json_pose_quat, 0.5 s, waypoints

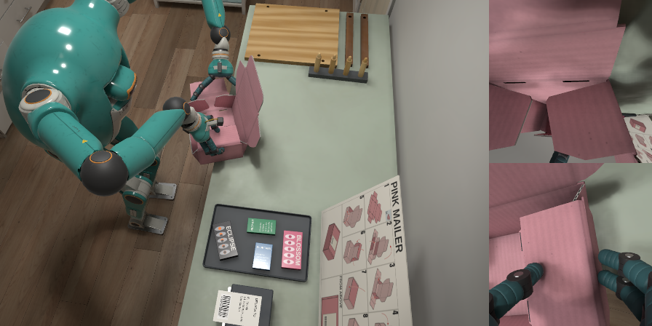R 466 -93 85, 34 26 -90, 23 -95 -18, 54, tips 0 -36 146, 12 35 147, -12 35 147. L 436 101 36, 11 -80 -59, 99 13 1, 126, tips 0 99 128, 12 -99 131, -12 -99 131. Base. Camera 692 -752 1095, -11 50 -86, 99 16 -3
{"right": {"position": [0.466, -0.093, 0.085], "rotation": [0.114, -0.971, -0.099, -0.186], "gripper": 0.054, "thumb": [0.000, -0.036, 0.146], "index": [0.012, 0.035, 0.147], "middle": [-0.012, 0.035, 0.147]}, "left": {"position": [0.436, 0.101, 0.036], "rotation": [0.343, 0.588, 0.670, -0.297], "gripper": 0.126, "thumb": [0.000, 0.099, 0.128], "index": [0.012, -0.099, 0.131], "middle": [-0.012, -0.099, 0.131]}, "base": [0.000, 0.000, 0.000]}

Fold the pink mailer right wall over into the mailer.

{"right": {"position": [0.466, -0.094, 0.082], "rotation": [0.109, -0.972, -0.098, -0.185], "gripper": 0.038, "thumb": [0.000, -0.031, 0.145], "middle": [-0.012, 0.032, 0.146]}, "left": {"position": [0.423, 0.114, 0.039], "rotation": [0.350, 0.571, 0.684, -0.288], "thumb": [0.000, 0.102, 0.126], "index": [0.012, -0.102, 0.129], "middle": [-0.012, -0.102, 0.129]}}
